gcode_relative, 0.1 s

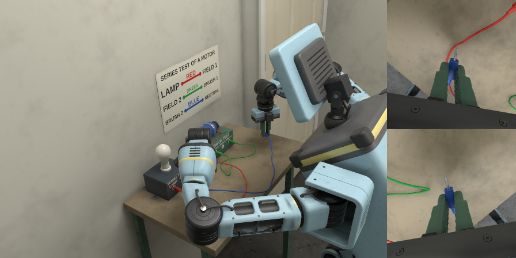R 502 -193 93, 0 0 -100, -59 -80 0, 11. L 501 253 94, -1 0 -100, 61 -79 0, 11. Base. Camera -124 1005 872, 57 -66 -48, -79 -61 -10

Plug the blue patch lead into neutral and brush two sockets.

T1 G91 G1 X15.0 Y12.0 Z0.7 A0.0 B0.1 C6.1 S0.0
T2 G91 G1 X14.4 Y-2.3 Z0.8 A0.0 B0.1 C-6.2 S0.0
